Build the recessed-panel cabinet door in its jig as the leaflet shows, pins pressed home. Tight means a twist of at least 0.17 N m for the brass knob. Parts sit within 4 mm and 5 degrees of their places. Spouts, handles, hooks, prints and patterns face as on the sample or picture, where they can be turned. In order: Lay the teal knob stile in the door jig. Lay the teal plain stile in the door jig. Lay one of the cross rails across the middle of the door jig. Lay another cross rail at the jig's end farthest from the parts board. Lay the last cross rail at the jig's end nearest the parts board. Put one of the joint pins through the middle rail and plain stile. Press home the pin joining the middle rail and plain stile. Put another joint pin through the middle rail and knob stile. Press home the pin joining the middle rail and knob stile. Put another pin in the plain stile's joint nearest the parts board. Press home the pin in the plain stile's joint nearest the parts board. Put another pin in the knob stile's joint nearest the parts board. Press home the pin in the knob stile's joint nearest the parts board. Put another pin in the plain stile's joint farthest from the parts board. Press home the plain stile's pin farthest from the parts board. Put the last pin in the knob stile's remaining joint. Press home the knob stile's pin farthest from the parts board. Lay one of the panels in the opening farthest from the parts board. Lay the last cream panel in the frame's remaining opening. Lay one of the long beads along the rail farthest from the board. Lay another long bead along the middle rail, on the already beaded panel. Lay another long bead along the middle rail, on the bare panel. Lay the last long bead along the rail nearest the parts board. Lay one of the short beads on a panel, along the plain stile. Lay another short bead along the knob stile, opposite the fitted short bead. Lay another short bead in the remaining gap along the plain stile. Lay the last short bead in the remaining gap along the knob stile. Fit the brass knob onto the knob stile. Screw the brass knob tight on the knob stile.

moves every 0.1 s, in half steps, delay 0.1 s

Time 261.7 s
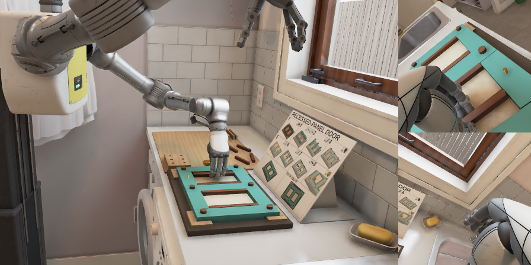C516 R543506459500600500600500495103t509490633i525612635m507613635r489613631e469494400 L523625557497599515482484597012t516465634i525436636m507437636r489438631e462571637

L499496506524496504500t499504500i500495500m500495500r500493500
L496496514514496502500
L494496519506498501500t500501500r500496500
L492498523
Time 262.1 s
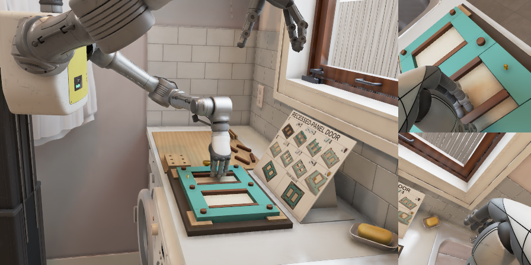C516 R543506459500600500600500495103t509490633i525612635m507613635r489613631e469494400 L523624559493594532480467592020t515468634i526432636m507432636r489432631e468568633

L491500525i499500500
L493500521
L495498511
hold
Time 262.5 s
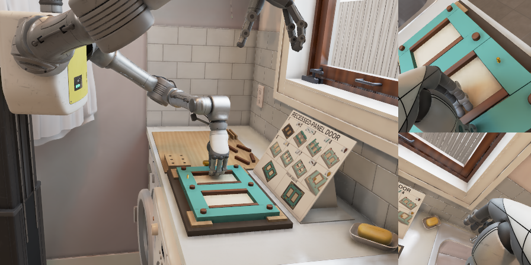C516 R543506459500600500600500495103t509490633i525612635m507613635r489613631e469494400 L522624563493594533480466592020t516468634i525431636m507431636r489431631e466568636

hold
hold
hold
hold
L498498504
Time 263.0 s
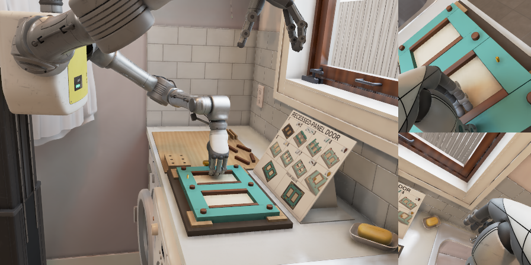C516 R543506459500600500600500495103t509490633i525612635m507613635r489613631e469494400 L522624563493594533480466592020t516468634i525431636m507431636r489431631e466568637

L498500505
Lm500501499
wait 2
L500496496i500501499m499501499
L501490487i500502499
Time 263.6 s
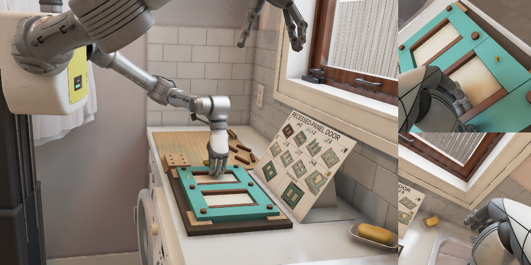C516 R543506459500600500600500495103t509490633i525612635m507613635r489613631e469494400 L522624564493594533480466592021t516468634i525430636m507431635r489431631e466568637

L501470487i500501500m500501500
L501454494500498500500
L508460512498484499500
L516474529495472498500m500499500
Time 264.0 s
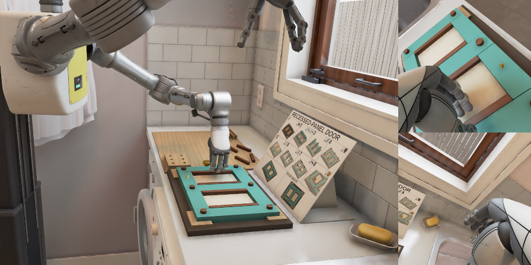C516 R543506459500600500600500495103t509490633i525612635m507613635r489613631e469494400 L523619561492594533479466592019t516468634i525432635m506432635r489431631e468565636

L520488538493466497500
L521496540493464497500
L521500540493464497500
L522498538493464497500
